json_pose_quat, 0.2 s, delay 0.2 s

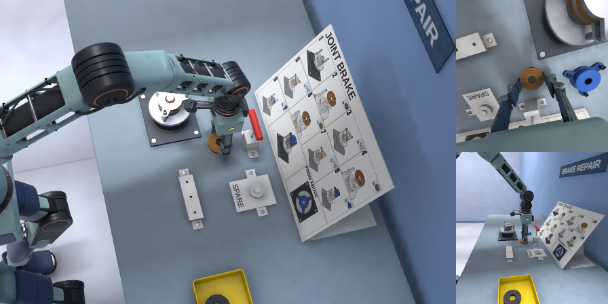R 593 74 842, 0 1 -100, -1 100 1, 56. Base. Camera 278 -641 2384, 19 39 -90, 96 -25 9
{"arm": {"position": [0.593, 0.074, 0.842], "rotation": [0.002, -0.003, 1.000, 0.003], "gripper": 0.056}, "base": [0.000, 0.000, 0.000]}

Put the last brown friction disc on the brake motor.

{"arm": {"position": [0.592, 0.075, 0.869], "rotation": [0.003, -0.004, 1.000, 0.003], "gripper": 0.046}}
